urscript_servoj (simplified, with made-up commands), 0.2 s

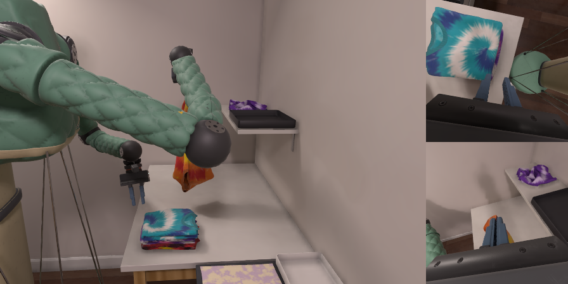R joints 66 17 -67 122 -125 63 18, 594 257 1342, 24 79 -57, 97 -22 10, 2. L joints 0 44 -51 135 30 -75 148, 366 80 899, 11 -38 -92, -99 5 -14, 26. Torso joints 919. Base. Camera 442 -1068 1472, 19 94 -27, 98 -19 2
right: servoj([1.1523, 0.2998, -1.1765, 2.1252, -2.1856, 1.0980, 0.3078])
right: rq_move(249)
left: servoj([0.0006, 0.7604, -0.8817, 2.3570, 0.5240, -1.3063, 2.5916])
left: rq_move(194)
set_torso([0.919])
set_base([0.000, 0.000, 0.0000])

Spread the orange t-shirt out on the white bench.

right: servoj([1.1527, 0.3002, -1.1764, 2.1250, -2.1843, 1.0975, 0.3062])
right: rq_move(255)
set_base([0.000, 0.000, 0.0002])
